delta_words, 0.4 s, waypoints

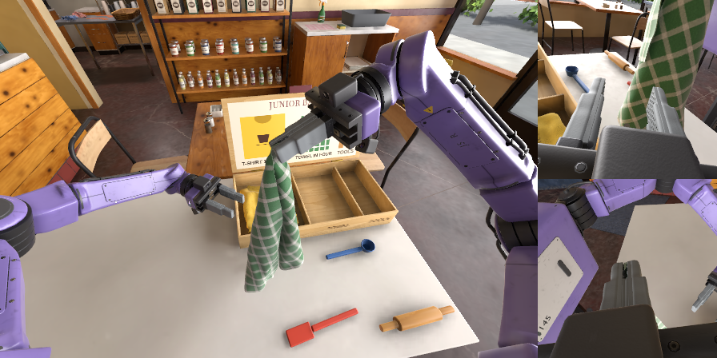R 18 178 231, -84 36 -41, -43 2 90, 3. L -91 443 334, 90 4 -43, -43 0 -90, 44. Base. Head 0 46. Camera 654, 0 72 70, 100 0 0

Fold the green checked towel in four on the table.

R down 1 tipnear 2 ccw 11 tipleft 3 open 2 L right 0 B500500500
